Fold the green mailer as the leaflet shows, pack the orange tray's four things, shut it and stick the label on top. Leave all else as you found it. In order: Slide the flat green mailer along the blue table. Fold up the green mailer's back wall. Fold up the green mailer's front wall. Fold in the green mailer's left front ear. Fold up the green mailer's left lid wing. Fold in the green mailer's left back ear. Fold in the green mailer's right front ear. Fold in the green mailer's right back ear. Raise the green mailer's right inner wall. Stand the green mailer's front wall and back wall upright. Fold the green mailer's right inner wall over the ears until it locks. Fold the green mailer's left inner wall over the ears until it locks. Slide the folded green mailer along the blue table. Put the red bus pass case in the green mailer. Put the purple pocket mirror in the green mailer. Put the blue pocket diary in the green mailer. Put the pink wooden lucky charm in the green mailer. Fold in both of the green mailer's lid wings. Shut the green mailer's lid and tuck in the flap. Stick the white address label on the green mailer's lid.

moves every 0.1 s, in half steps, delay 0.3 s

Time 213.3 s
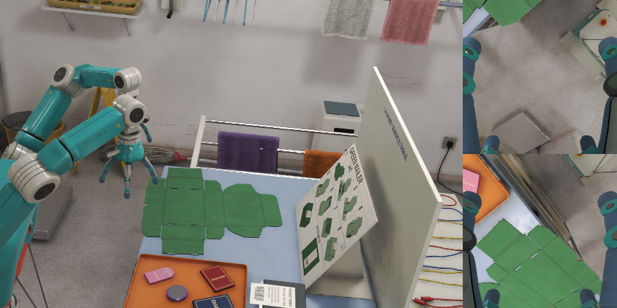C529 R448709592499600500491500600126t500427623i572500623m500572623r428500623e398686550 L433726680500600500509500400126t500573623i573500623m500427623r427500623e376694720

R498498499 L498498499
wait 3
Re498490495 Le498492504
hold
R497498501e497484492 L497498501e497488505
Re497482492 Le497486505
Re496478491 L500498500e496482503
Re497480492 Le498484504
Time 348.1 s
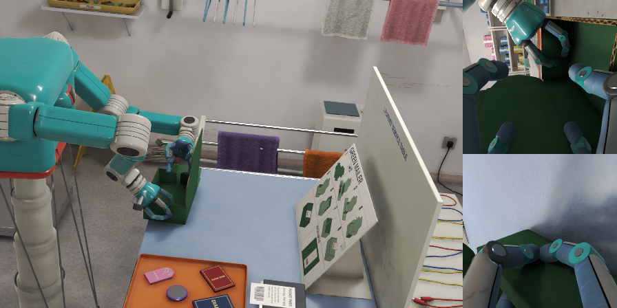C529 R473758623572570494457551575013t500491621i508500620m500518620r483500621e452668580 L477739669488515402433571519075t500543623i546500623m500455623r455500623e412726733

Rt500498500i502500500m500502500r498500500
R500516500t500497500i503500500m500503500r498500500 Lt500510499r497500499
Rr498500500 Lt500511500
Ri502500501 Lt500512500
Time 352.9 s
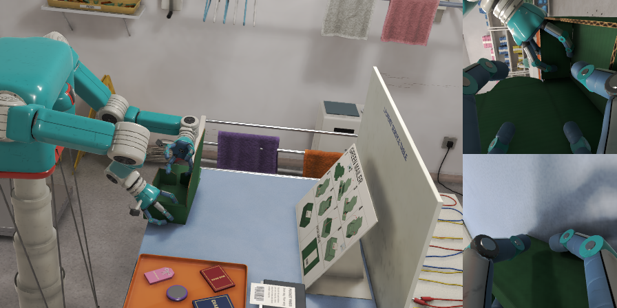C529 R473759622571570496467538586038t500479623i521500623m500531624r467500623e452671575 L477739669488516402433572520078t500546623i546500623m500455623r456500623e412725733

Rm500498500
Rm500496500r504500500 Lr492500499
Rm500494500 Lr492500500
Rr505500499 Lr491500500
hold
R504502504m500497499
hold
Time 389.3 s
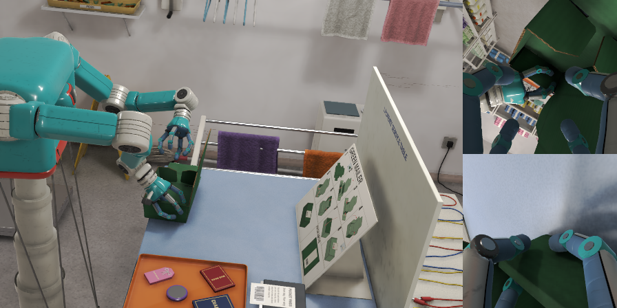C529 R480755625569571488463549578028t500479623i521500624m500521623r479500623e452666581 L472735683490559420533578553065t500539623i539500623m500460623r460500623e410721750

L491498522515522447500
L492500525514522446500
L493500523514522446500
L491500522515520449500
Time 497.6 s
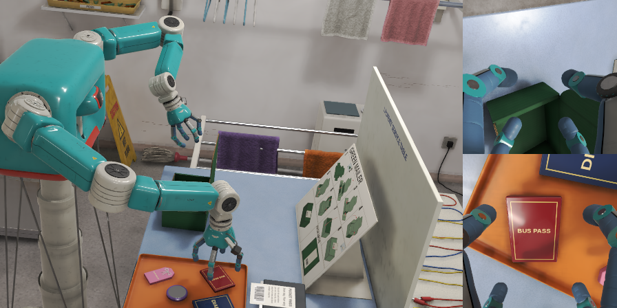C529 R513749560500600500403500526103t500442623i558500623m500558623r441500623e448677534 L486725689549587492572465559058t500536623i536500623m500464623r464500623e459656762

R502540501
R497530501
R497520501
R498516499
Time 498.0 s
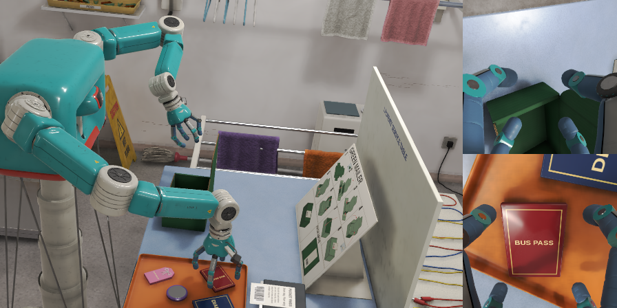C529 R514758560500600500403500526103t500442623i558500623m500558623r441500623e449683537 L486725689549587492572465559058t500536623i536500623m500464623r464500623e459656762

hold
hold
hold
R497502501t500511500i492500500m500491500r508500500
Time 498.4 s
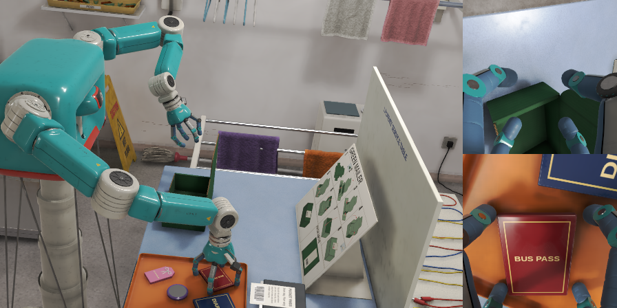C529 R514762560500600501403500526104t500441623i558500623m500559623r441500623e449685538 L485725689549587492572464559058t500536623i536500623m500464623r464500623e459656762

R499498502t500515500i488500500m500488500r512500500
Rt500513500m500488500r512500500
R500496500t500495500i501500500m500498500r513500500
Rt500498500i494500500m500494500r505500500
R500498500t500504500i487500500m500488500r510500500
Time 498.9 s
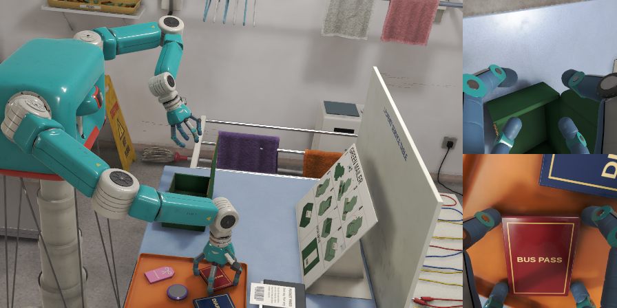C529 R514762561500600501403500526090t500449623i554500623m500553623r446500623e449685538 L486725689549587492572465559058t500536623i536500623m500464623r464500623e459656762

Rt500510500i481500500m500482500r517500500
hold
Rm500483499
Ri485500499
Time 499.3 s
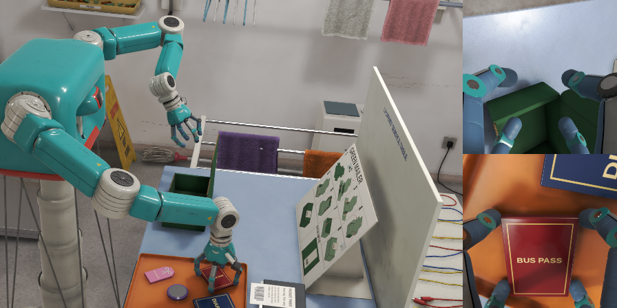C529 R515762561500600500403500526090t500448623i552500623m500551623r447500623e449685539 L485725689549587492572465559058t500536623i536500623m500464623r464500623e459656762

hold
R497490501
R496478503e503482495
R494452508500504500500
R484432519500510500500
R465430543500516500500
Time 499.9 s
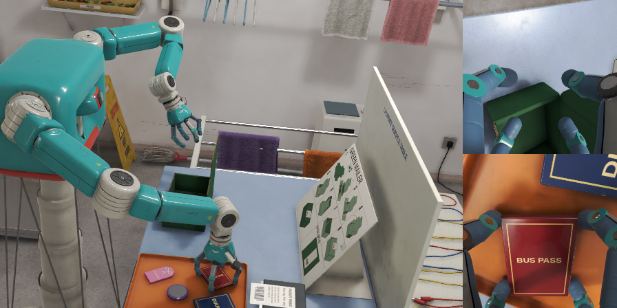C529 R514760561500600500403500526089t500448624i551500623m500551623r448500623e449683538 L486725689549587492572465559058t500536623i536500623m500464623r464500623e459656762

R447438565500520500500
R432456585500522500500m499484499
R422472597500522500500m499484499
R414484598500522500500m499484499
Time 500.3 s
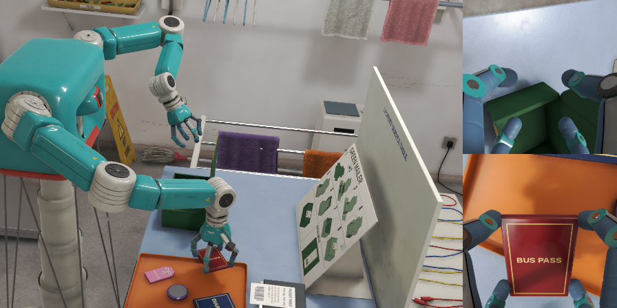C529 R508747569500600500407500536089t500448624i551500623m500551623r448500623e447675532 L486725689549587492572465559058t500536623i536500623m500464623r464500623e459656762

R414486598502524501500m498484499e510498512
R431490602502524501500m498484499
R455492612502524501500m498484499
R481492622500524500500m498484499
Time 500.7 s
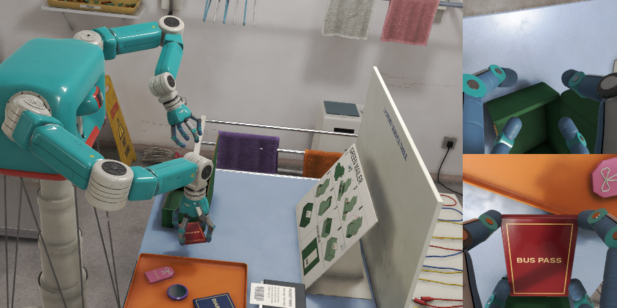C529 R490742590500600500414500551089t500448623i551500623m500551623r448500623e448674532 L485725689549587492572465559058t500536623i536500623m500464623r464500623e459656762

R499494630500524500500m498484499
R507502632500524500500m498484499
R512510627502522501500m498484499
R512528605500518500500m497484499
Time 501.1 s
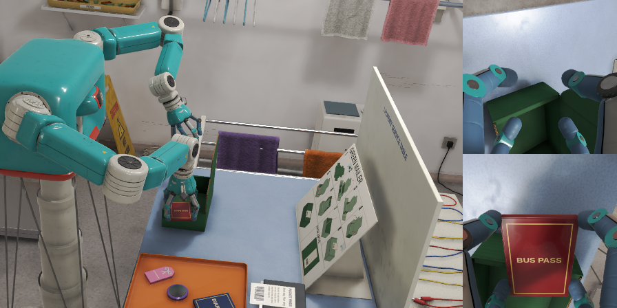C529 R484741615500600500424500565089t500448623i551500623m500551623r448500623e457678549 L486725689549587492572465559058t500536623i536500623m500464623r464500623e459656762

R511546580501514498500m497484499
R505562547501510498500m497484499
R502566519m497484499e494532530
R500558504m497484499
